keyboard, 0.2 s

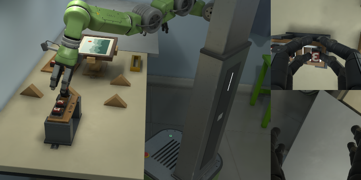R 158 575 1615, 1 100 0, -88 1 -48, 126, tips 18 -74 147, 18 74 147, -18 74 147, -18 -74 147. L -215 539 879, -23 96 -18, 2 19 98, 12, tips 18 14 147, 18 -14 146, -18 -15 147, -18 14 147. Base. Camera 672, 4 52 86, 100 -9 0

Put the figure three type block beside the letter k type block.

L> d2 f1 s2 i5 j3 x1
